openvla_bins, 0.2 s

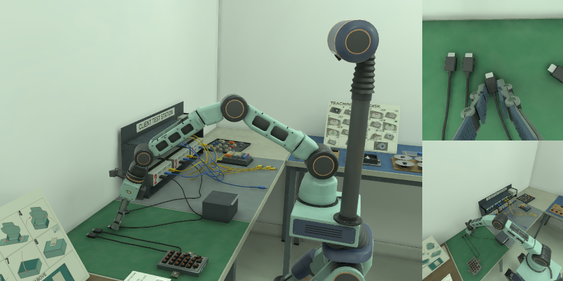R -341 299 1537, -38 89 26, 3 -27 96, 20. Base. Camera 1536, 2 -96 -27

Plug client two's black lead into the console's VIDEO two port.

129 118 127 128 128 128 0 128 128 128
